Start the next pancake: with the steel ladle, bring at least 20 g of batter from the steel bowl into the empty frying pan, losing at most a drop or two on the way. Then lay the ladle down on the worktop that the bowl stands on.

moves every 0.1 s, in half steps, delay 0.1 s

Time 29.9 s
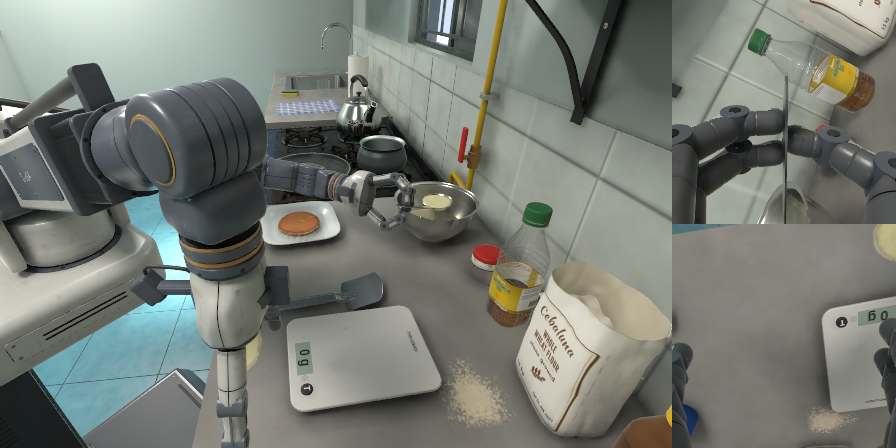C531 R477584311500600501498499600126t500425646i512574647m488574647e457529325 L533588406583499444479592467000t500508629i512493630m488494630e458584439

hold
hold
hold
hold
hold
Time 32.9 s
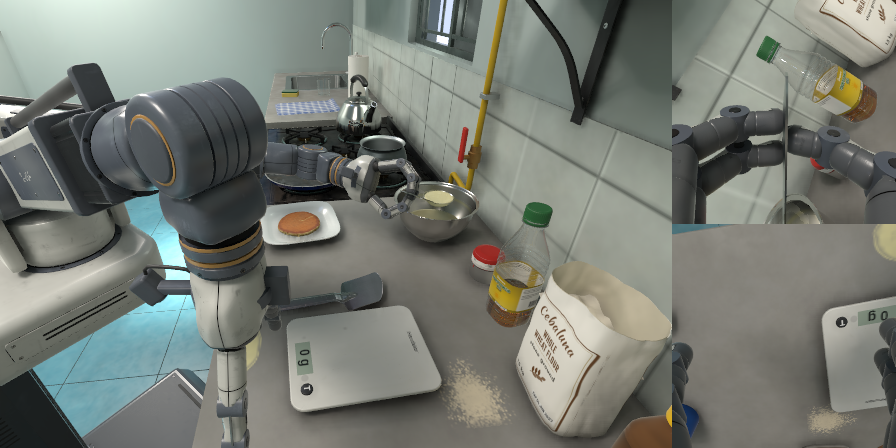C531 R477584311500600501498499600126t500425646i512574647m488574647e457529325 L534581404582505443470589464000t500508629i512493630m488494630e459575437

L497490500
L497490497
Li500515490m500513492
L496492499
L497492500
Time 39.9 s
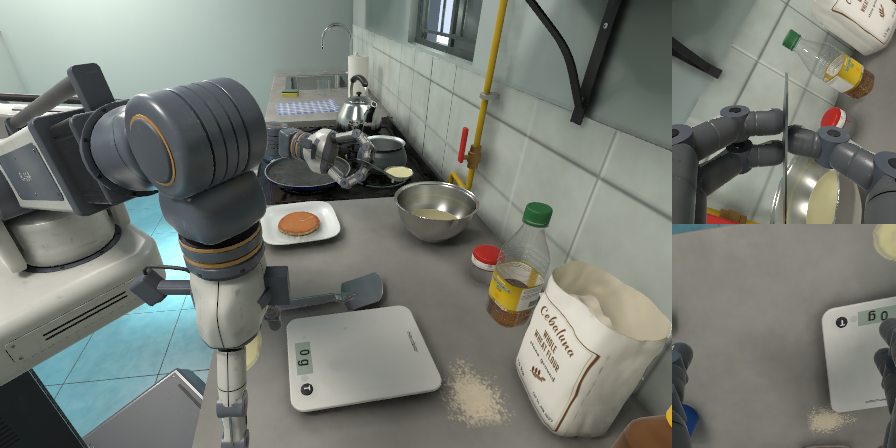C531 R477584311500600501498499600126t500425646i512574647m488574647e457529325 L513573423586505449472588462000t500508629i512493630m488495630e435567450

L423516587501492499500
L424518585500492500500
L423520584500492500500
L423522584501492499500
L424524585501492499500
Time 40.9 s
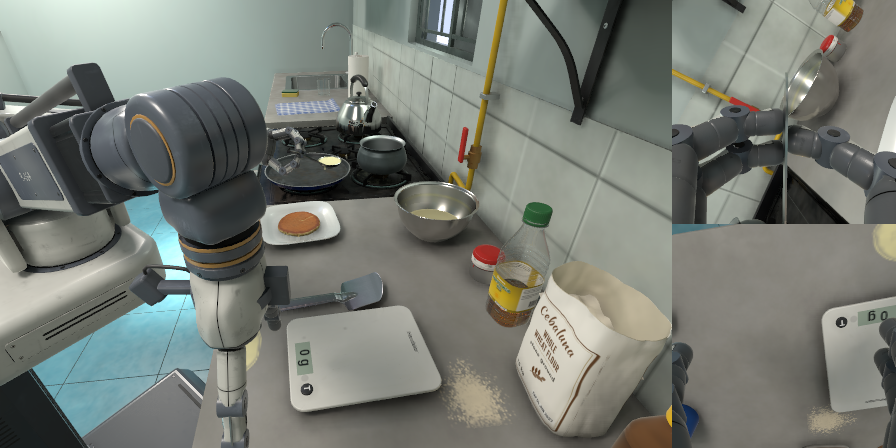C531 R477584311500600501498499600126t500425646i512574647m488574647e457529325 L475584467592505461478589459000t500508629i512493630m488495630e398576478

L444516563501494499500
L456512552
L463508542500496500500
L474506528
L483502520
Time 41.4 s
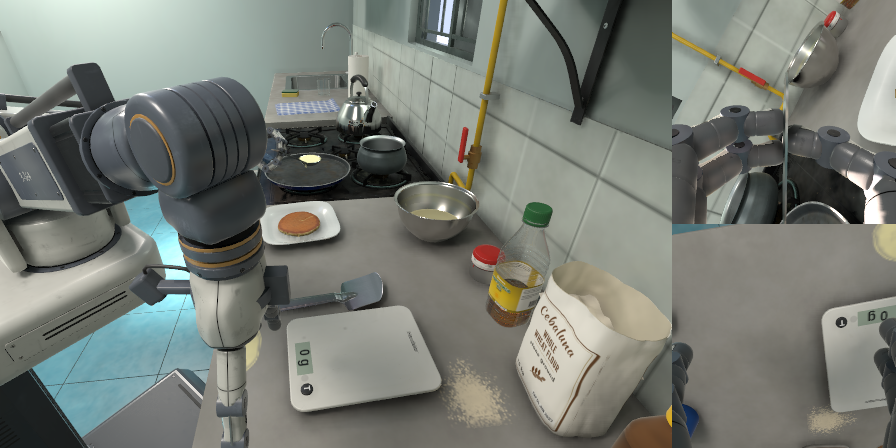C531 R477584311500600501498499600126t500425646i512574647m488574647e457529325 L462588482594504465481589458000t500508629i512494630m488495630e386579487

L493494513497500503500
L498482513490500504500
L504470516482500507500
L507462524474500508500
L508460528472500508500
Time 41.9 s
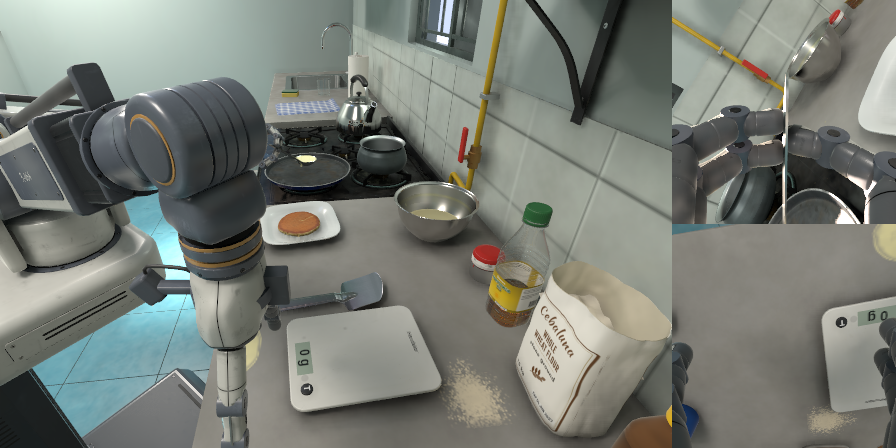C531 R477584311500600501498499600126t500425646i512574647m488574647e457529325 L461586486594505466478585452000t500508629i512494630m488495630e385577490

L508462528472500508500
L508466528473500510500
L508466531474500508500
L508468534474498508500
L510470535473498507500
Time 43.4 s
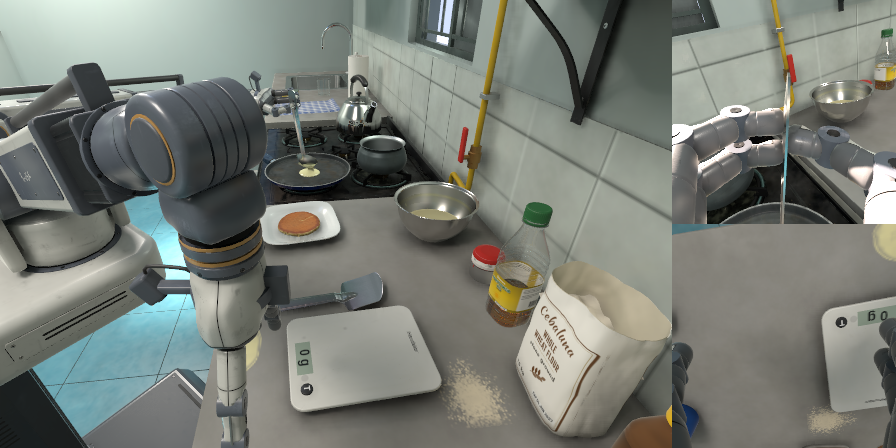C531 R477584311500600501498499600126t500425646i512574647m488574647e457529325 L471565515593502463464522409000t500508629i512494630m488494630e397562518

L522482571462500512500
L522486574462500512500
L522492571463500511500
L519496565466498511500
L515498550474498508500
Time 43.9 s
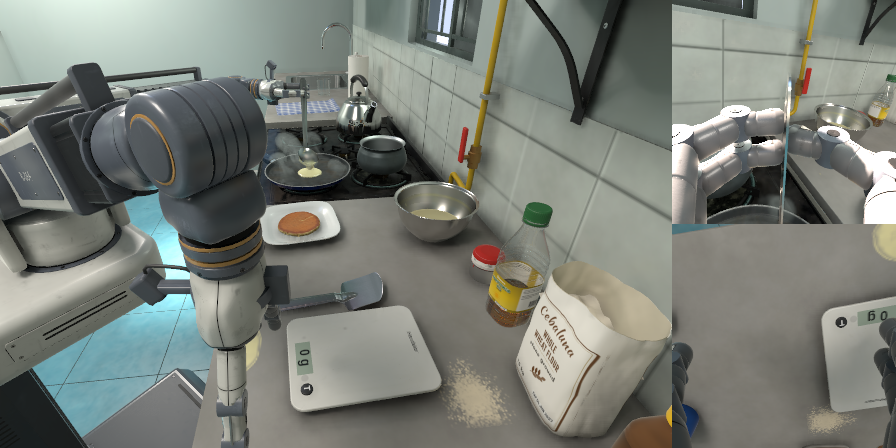C531 R477584311500600501498499600126t500425646i512574647m488574647e457529325 L477561532593500463463488408000t500508629i512494630m488494630e404561535

L508498534483498505500
L504498516491500503500
hold
L499498499
hold
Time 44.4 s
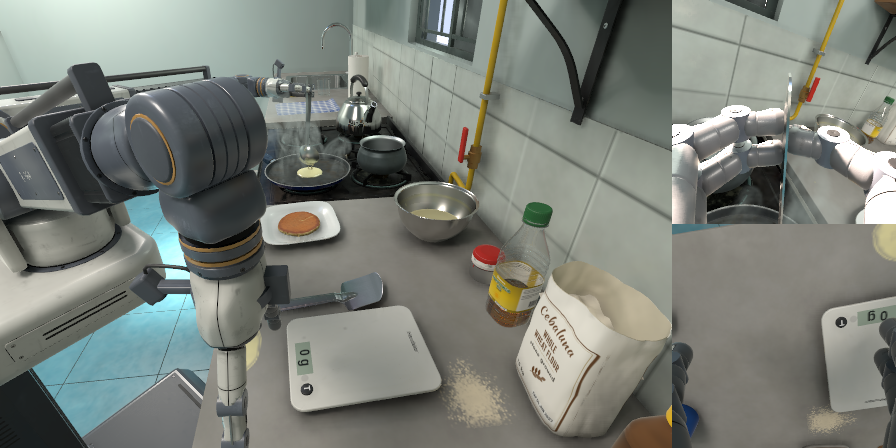C531 R477584311500600501498499600126t500425646i512574647m488574647e457529325 L479561540593499463464474410000t500508629i512494630m488494630e407561543

hold
hold
hold
L497496497
hold
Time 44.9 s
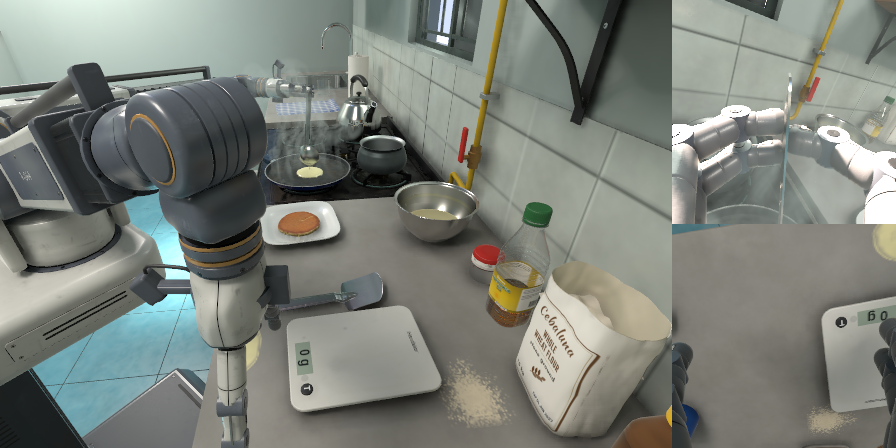C531 R477584311500600501498499600126t500425646i512574647m488574647e457529325 L479561540593499463464474410000t500508629i512494630m488494630e406561543

hold
hold
hold
hold
hold
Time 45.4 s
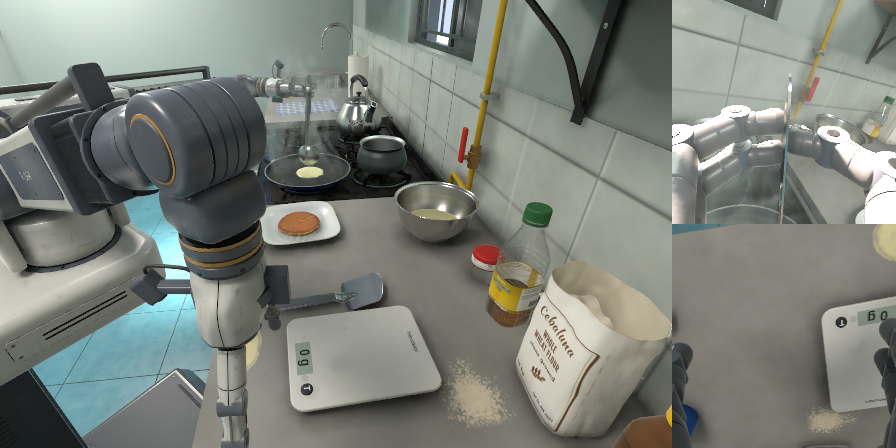C531 R477584311500600501498499600126t500425646i512574647m488574647e457529325 L479561540593499463464474410000t500508629i512494630m488494630e406561542

L499498499499500501500
hold
Li500513492
L499498501
hold
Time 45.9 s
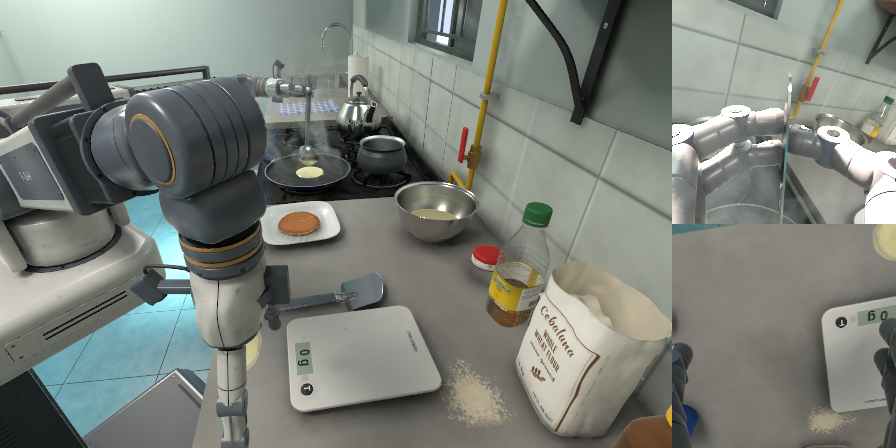C531 R477584311500600501498499600126t500425646i512574647m488574647e457529325 L479561540593500463465473410000t500508629i512494630m488494630e406561542

hold
hold
hold
hold
hold
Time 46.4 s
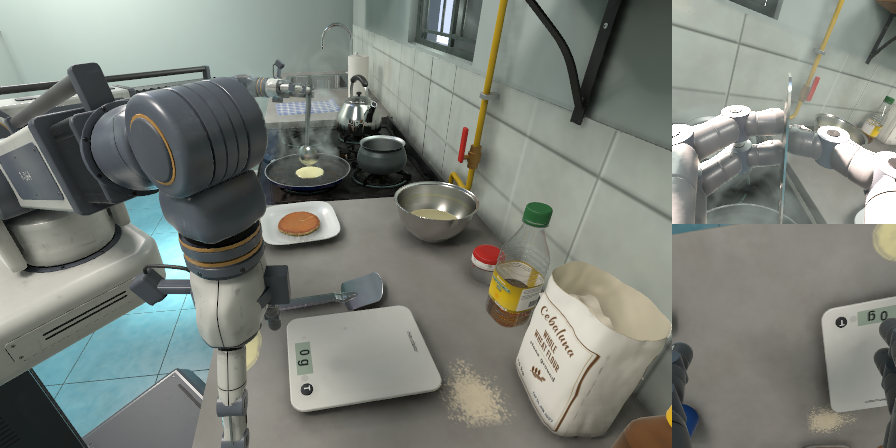C531 R477584311500600501498499600126t500425646i512574647m488574647e457529325 L479562540593500463465473410000t500508629i512494630m488494630e406561542

hold
hold
hold
L494496491504500499500
L492494480510500496500
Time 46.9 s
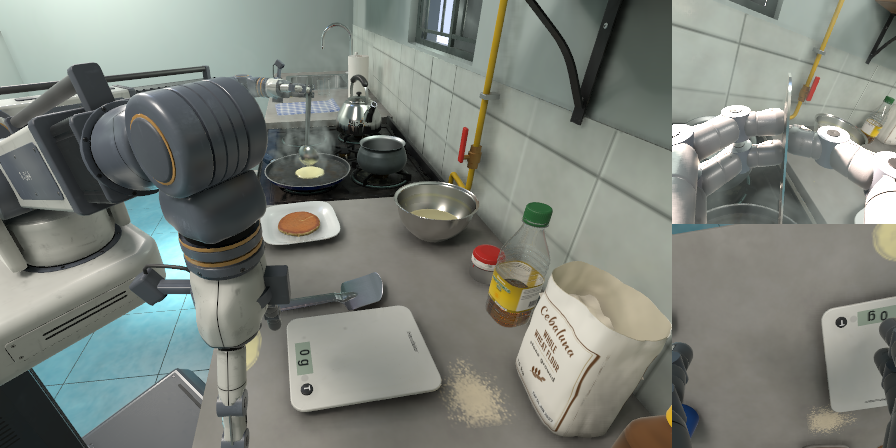C531 R477584311500600501498499600126t500425646i512574647m488574647e457529325 L479562540593500463465473410000t500508629i512494630m488494630e406561542

L485494462518500493500
L481494446527500490500
L475496435534500489500
L475498429537500489500
L475502426538502488500
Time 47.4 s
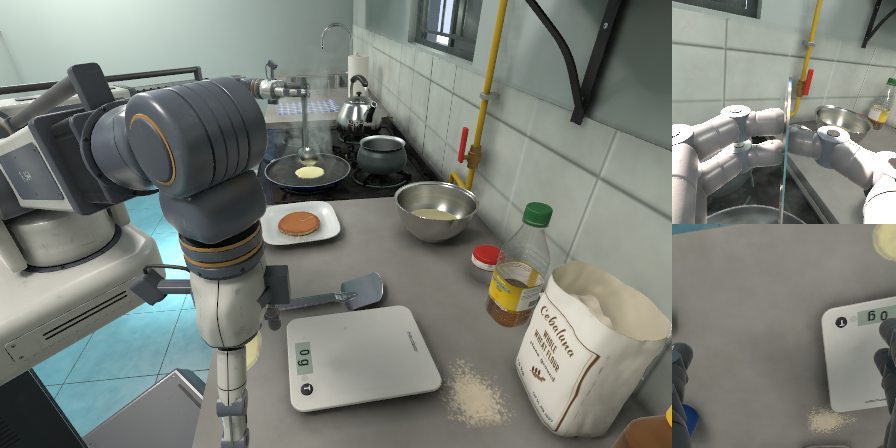C531 R477584311500600501498499600126t500425646i512574647m488574647e457529325 L476561530593500464464492407000t500508629i512494630m488494630e403560532

L474506428537502486500
L474510430537502486500
L475512432538500488500
L477516433538500488500
L477522436538500488500
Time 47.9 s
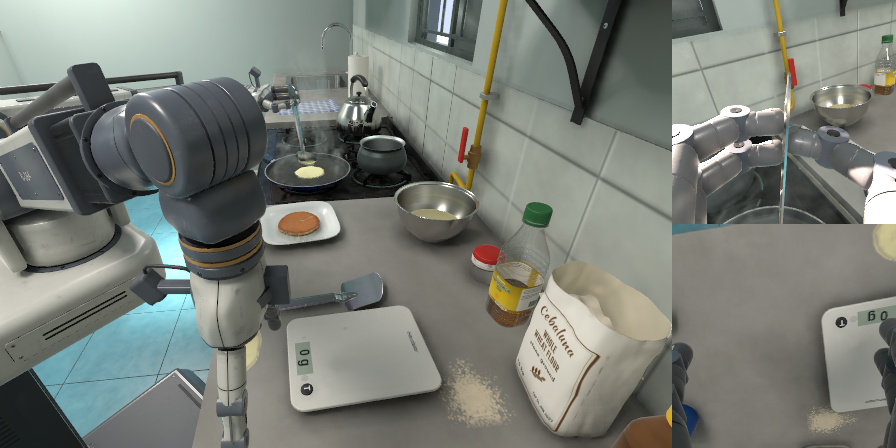C531 R477584311500600501498499600126t500425646i512574647m488574647e457529325 L470563512593502464464527410000t500508629i512494630m488494630e396561515

L479528439538502488500
L479530442538502488500
L481534446538500488500
L481540449538500488500
L484542452538502488500
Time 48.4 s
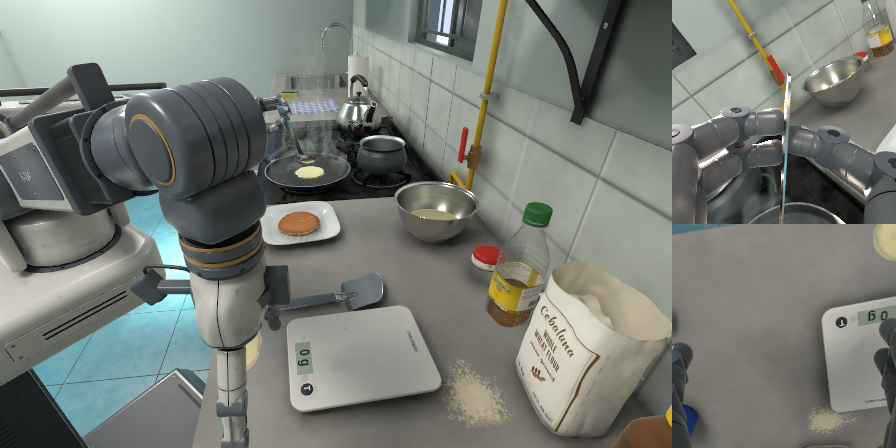C531 R477584311500600501498499600126t500425646i512574647m488574647e457529325 L464571497593504465469558425000t500508629i512494630m488494630e389566501

L486544452537502489500
L496540445534504492500
L508536434530506493500
L521526421524512499500
L531520408521514504500
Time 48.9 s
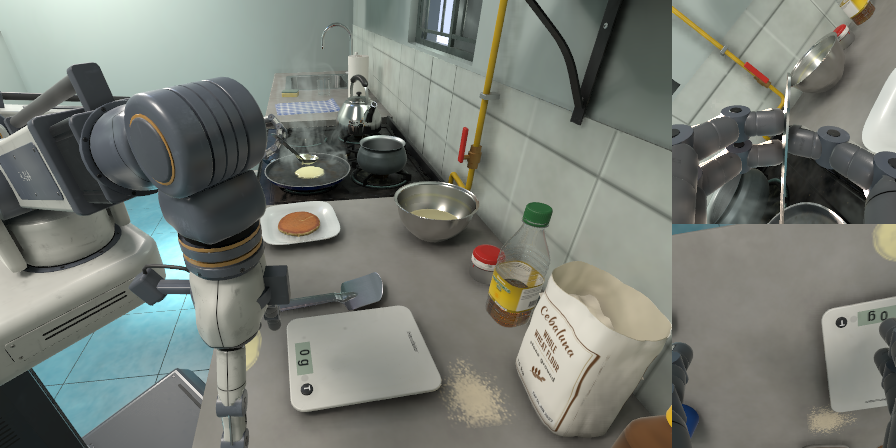C531 R477584311500600501498499600126t500425646i512574647m488574647e457529325 L463582483593506464474581447000t500508629i512494630m488494630e387573489

L539514400520514509500
L541514399520514509500
L541512399518514510500
L541514399518514510500
L542514397520512509500
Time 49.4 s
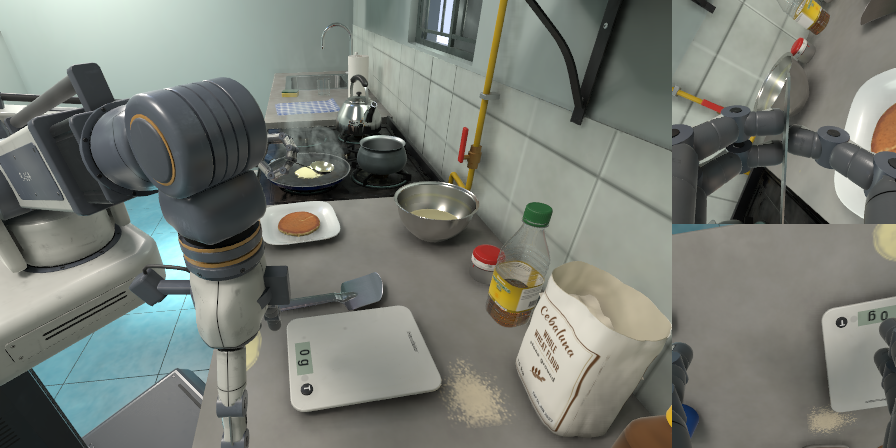C531 R477584311500600501498499600126t500425646i512574647m488574647e457529325 L472587458587518455464586465000t500508629i512494630m488494630e397571473

L542516397520512509500
L541518399518512507500
L542520400517514509500
L541526401515514507500
L541532404514512509500
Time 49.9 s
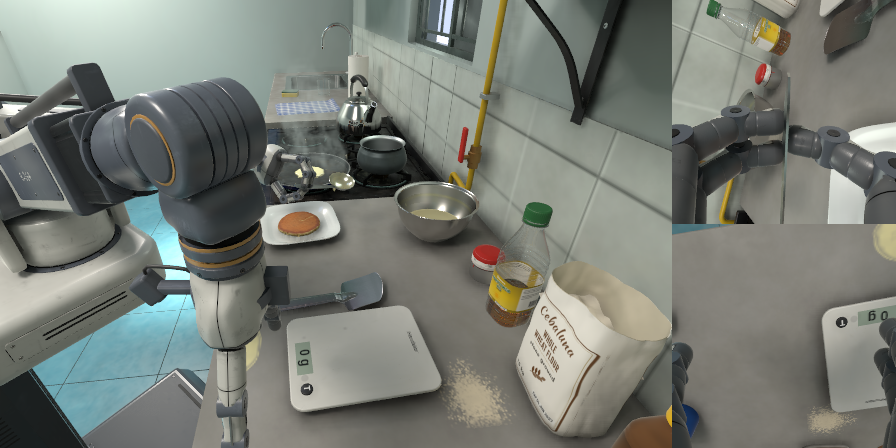C531 R477584311500600501498499600126t500425646i512574647m488574647e457529325 L483592432580532450455587483000t500508629i512494630m488494630e410569456

L538540410511512509500
L533544417511512509500
L525546437508510509500
L515544455506508506500
L506540477506504503500i500512493m500513491
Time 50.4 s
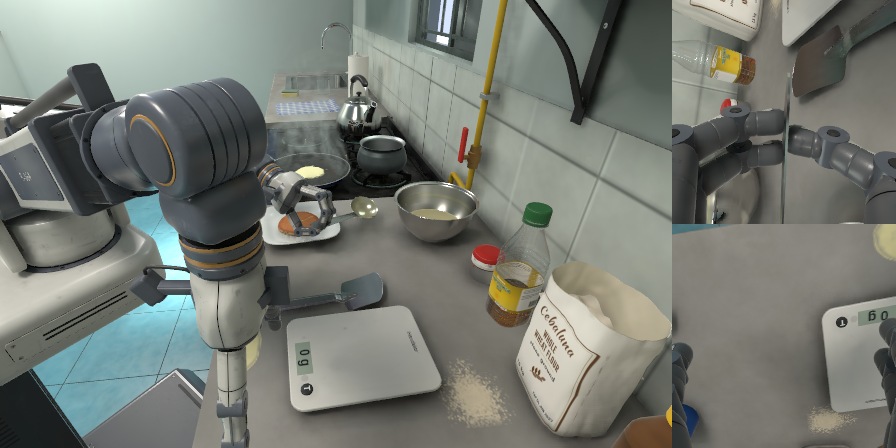C531 R477584311500600501498499600126t500425646i512574647m488574647e457529325 L493603410572543446447585497000t500508629i512494630m488494630e423573441

L500536492510502504500
L496532499517504509500
L494530500524506510500
L491530503530506513500
L490528504532506516500
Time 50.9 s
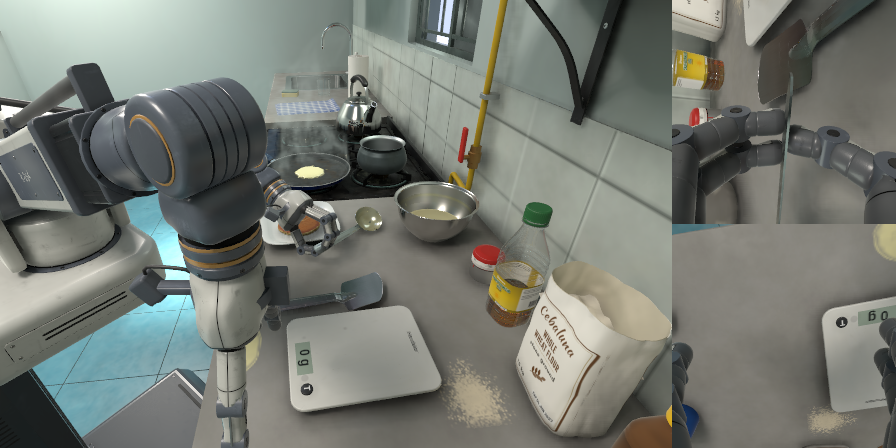C531 R477584311500600501498499600126t500425646i512574647m488574647e457529325 L493613406567553448442581508000t500508629i512494630m488494630e427576437

L490526504532506516500
L491524506528506514500
L493516507521504510500
L494508506514502509500
hold
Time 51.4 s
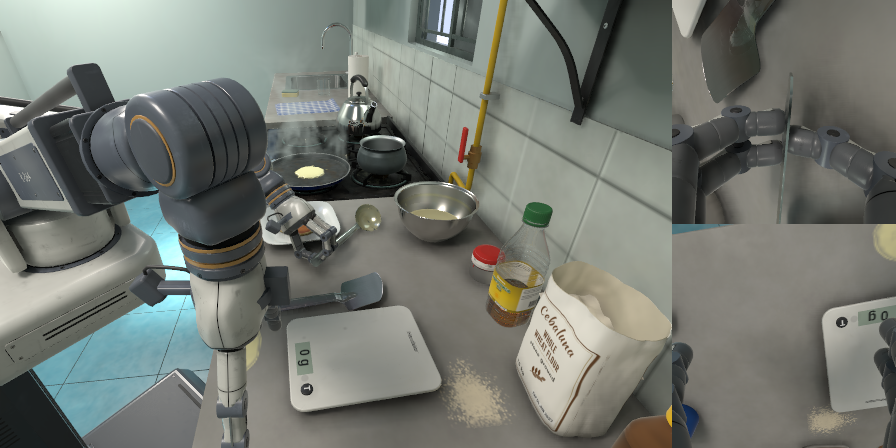C531 R477584311500600501498499600126t500425646i512574647m488574647e457529325 L491620408558572461435569531000t500508629i512494630m488494630e431573432

hold
L499498501500500500500
hold
hold
Lt500485488i500511494m500513492
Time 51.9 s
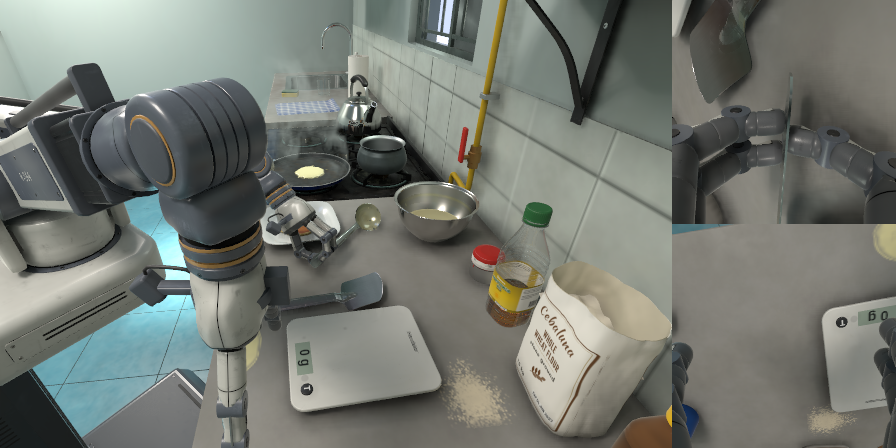C531 R477584311500600501498499600126t500425646i512574647m488574647e457529325 L491621408556574463434567533000t500508629i512494630m488494630e431572431

Lt500493495i500505498m500506497
Lt500501500i500500501m500500501
Lt500502500i500498500m500498500
Lt500503500i500497500m500497500
L497498500t500503499i500496499m500496499
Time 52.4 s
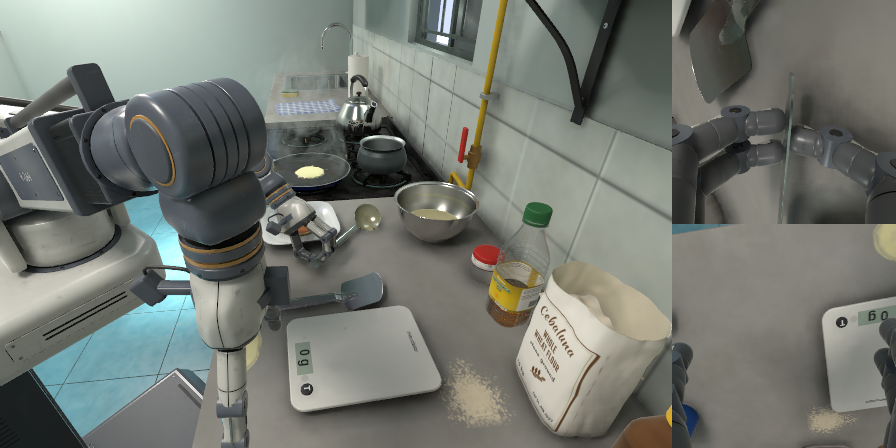C531 R477584311500600501498499600126t500425646i512574647m488574647e457529325 L491621408556574463434567533000t500510630i512493631m488493631e431572431

Lt500507500i500492500m500492500
Lt500506500
Lt500506500
Lt500505500
Lt500505501
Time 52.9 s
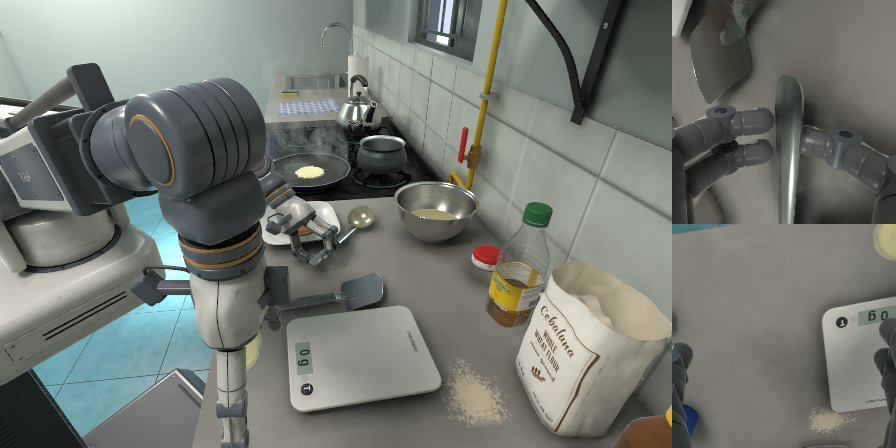C531 R477584311500600501498499600126t500425646i512574647m488574647e457529325 L491621408556574463434567533013t500515629i512485630m488485631e431572431

L499502501504500504500t500514501i500491500m500491500
L499504501510500513500t500522501i500486500m500486500
L500508500517500523500t500524501
L500512500519500529500t500522501
L499516499522498531500t500518502
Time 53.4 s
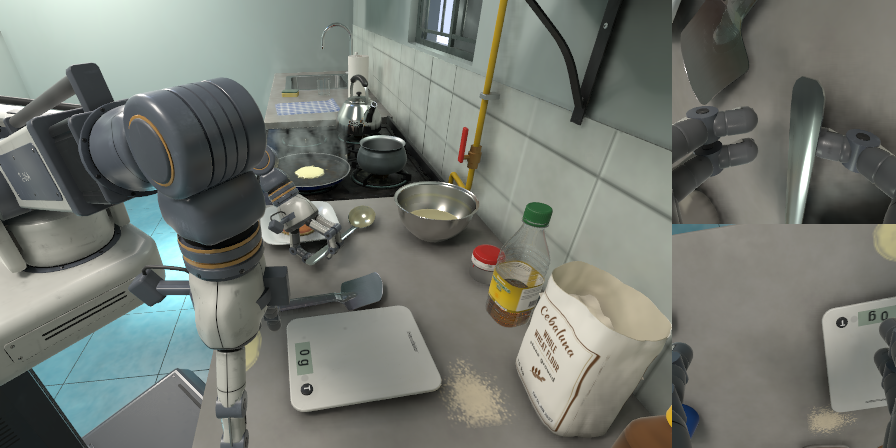C531 R477584311500600501498499600126t500425646i512574647m488574647e457529325 L491620408550581468428559537036t500527627i512474631m488474631e435569428

L500516500524498533500t500515503
L500514500524500533500t500510504
L500512500521500533500t500504503
L500510500519500531500t500500503
L501506499519500534500t500498502
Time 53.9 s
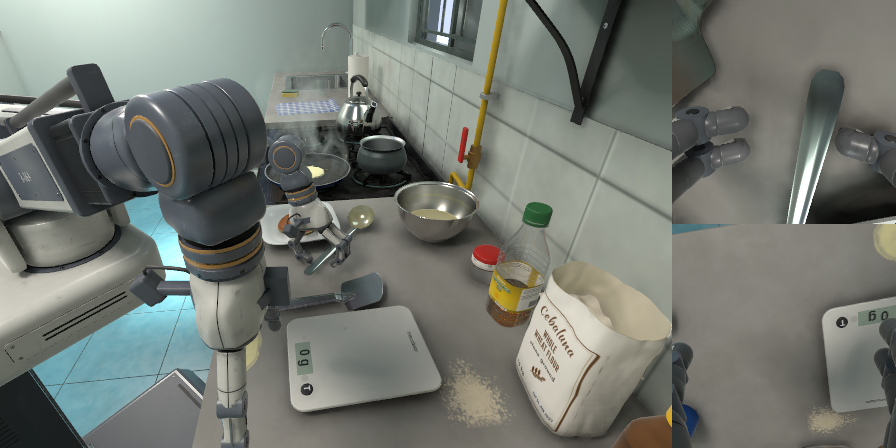C531 R477584311500600501498499600126t500425646i512574647m488574647e457529325 L491623408524596486415528545053t500541629i512471631m488470631e451564419

L501504499517500531500t500496502
L501502499514500526500t500497502i500497501m500497501
L499498501510500516500t500499506i500494507m500494507
L499496501504500507500t500503508
Li500493507m500493507
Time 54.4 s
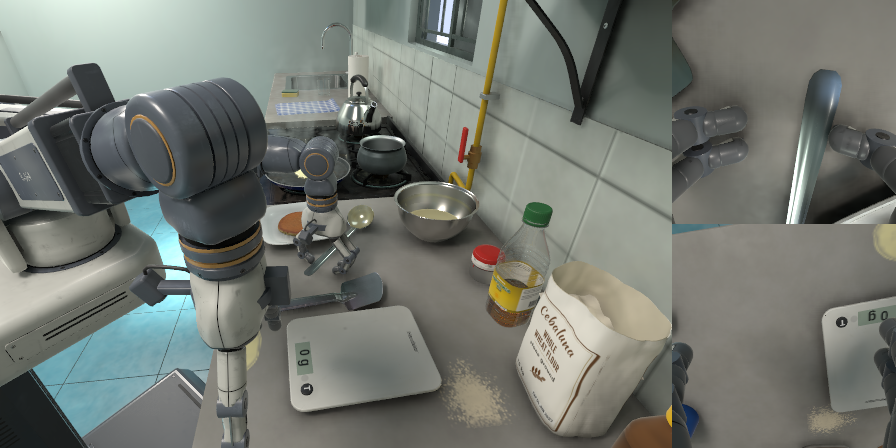C531 R477584311500600501498499600126t500425646i512574647m488574647e457529325 L491625408501600500412501547052t500538633i512468632m488468633e465563412

Lt500504504i500496504
Lt500506503m500496503
Lt500504500i500498502
L497506500t500502498i500497502m500497502
Lt500501497
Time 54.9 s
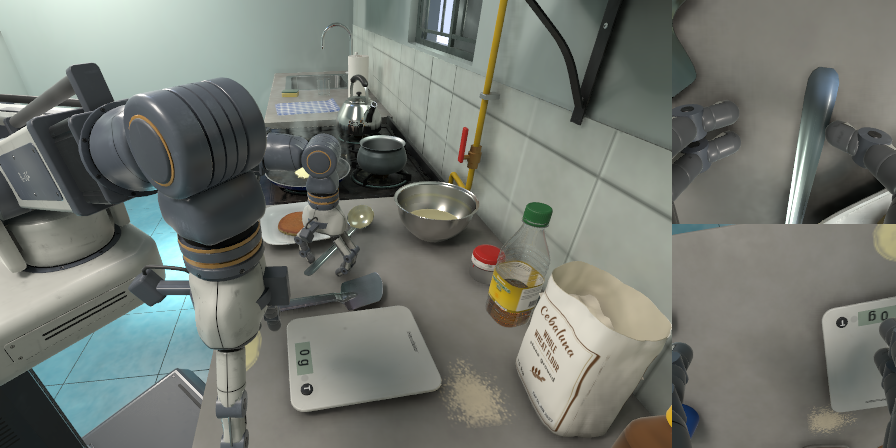C531 R477584311500600501498499600126t500425646i512574647m488574647e457529325 L491624408500600500412500547057t500537638i512463639m488463639e466562412

L497504500t500500499m500496502
L497500500t500501502i500497502
L500494500
L500490500t500501502i500497501
L500488500
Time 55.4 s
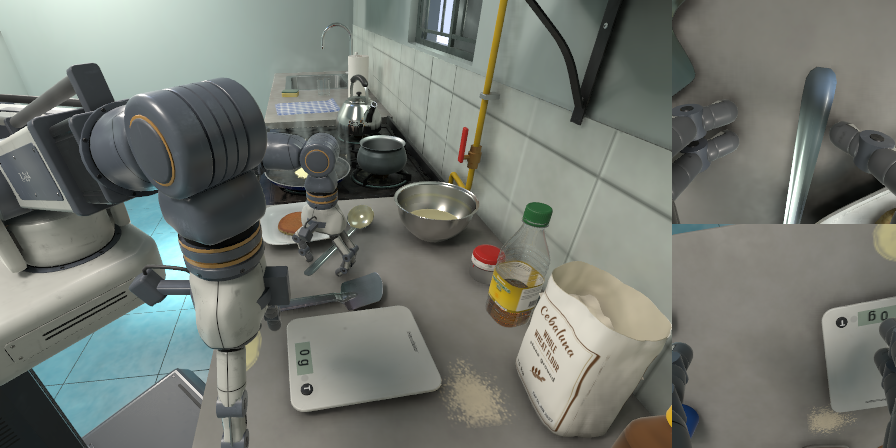C531 R477584311500600501498499600126t500425646i512574647m488574647e457529325 L491623408501600500412501547062t500540638i512461641m488460641e465562412

Li500500499m500501499
L499492501i500501499m500502499
L499494501i500502499
L499488501
L497480500
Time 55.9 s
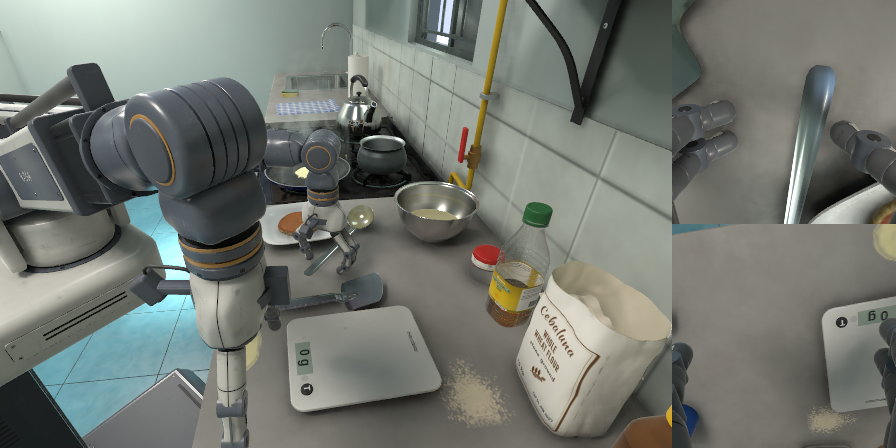C531 R477584311500600501498499600126t500425646i512574647m488574647e457529325 L491622408500600500412500547062t500540639i512460640m488461640e466560412

L497464500
L497450500
L499438501
L500432500
L500432500
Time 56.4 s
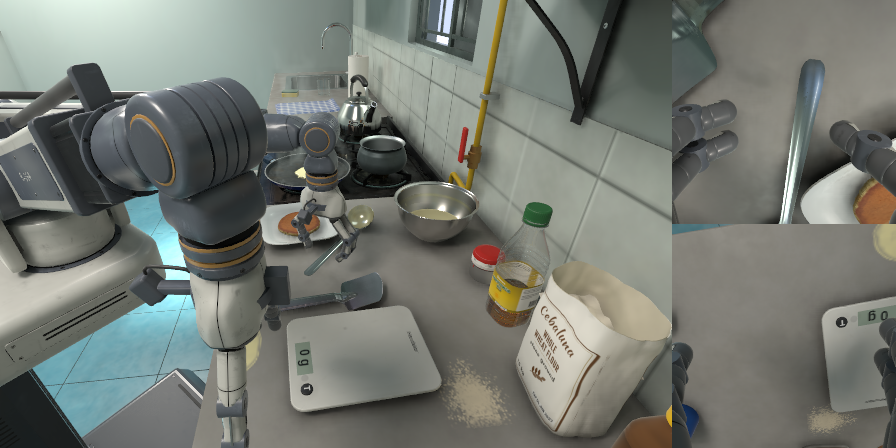C531 R477584311500600501498499600126t500425646i512574647m488574647e457529325 L491612408500600500412500547062t500540639i512461640m488461640e465552412

L499436501
L499446501
L499462501
L499478501
hold
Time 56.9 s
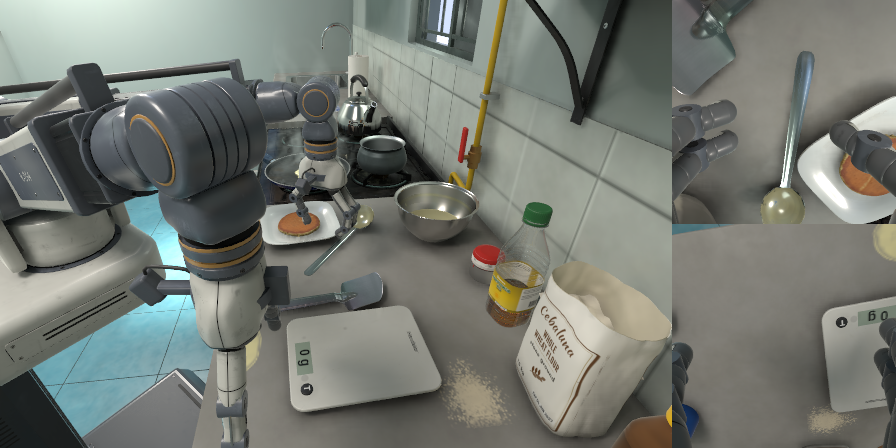C531 R477584311500600501498499600126t500425646i512574647m488574647e457529325 L491598408500600500412500547062t500540639i512461640m488461640e466540412

hold
hold
hold
hold
hold
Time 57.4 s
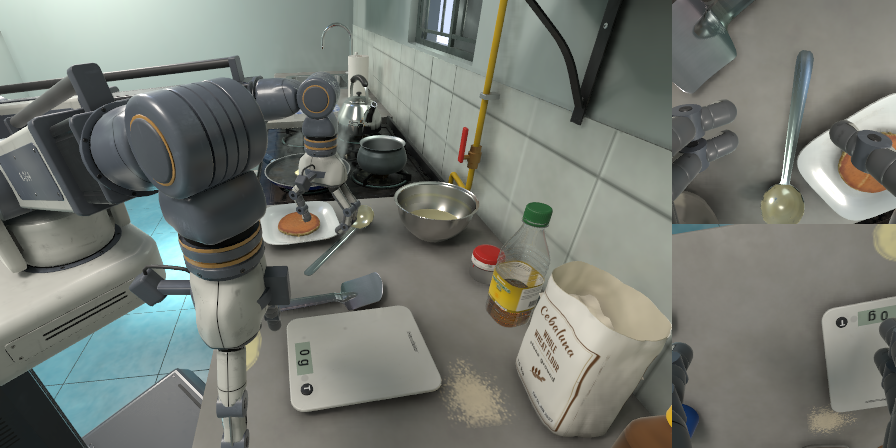C531 R477584311500600501498499600126t500425646i512574647m488574647e457529325 L491597408500600500412500547062t500540639i512461640m488461640e466540412

hold
hold
hold
hold
hold
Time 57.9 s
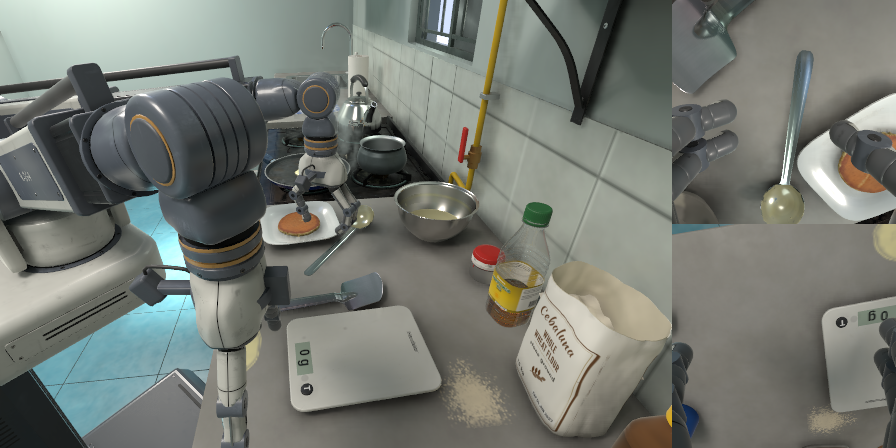C531 R477584311500600501498499600126t500425646i512574647m488574647e457529325 L491597408500600500412500547062t500540639i512461640m488461640e466540412

hold
hold
hold
hold
hold
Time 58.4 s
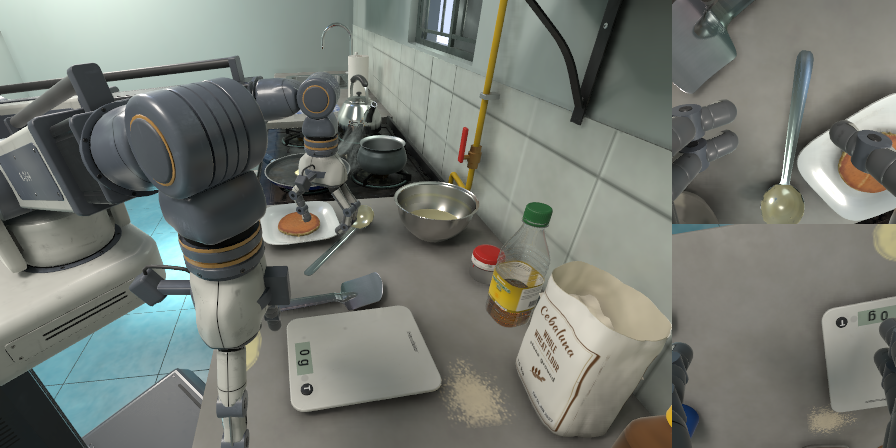C531 R477584311500600501498499600126t500425646i512574647m488574647e457529325 L491597408500600500412500547062t500540639i512461640m488461640e466540412

hold
hold
hold
hold
hold
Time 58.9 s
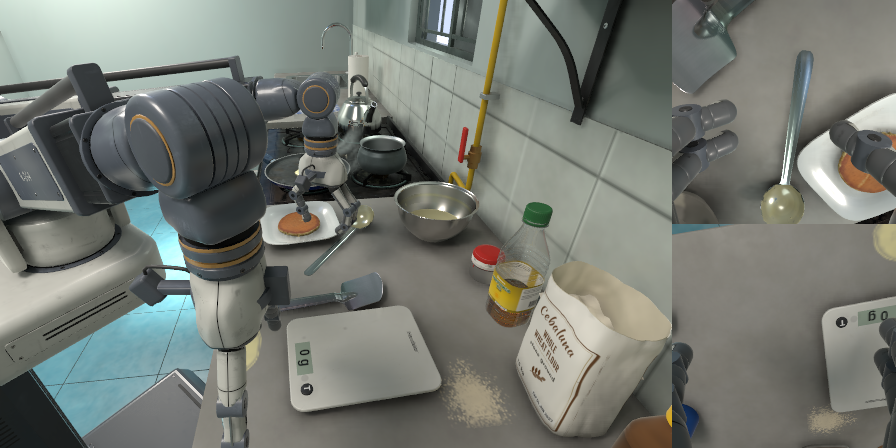C531 R477584311500600501498499600126t500425646i512574647m488574647e457529325 L491597408500600500412500547062t500540639i512461640m488461640e466540412

done
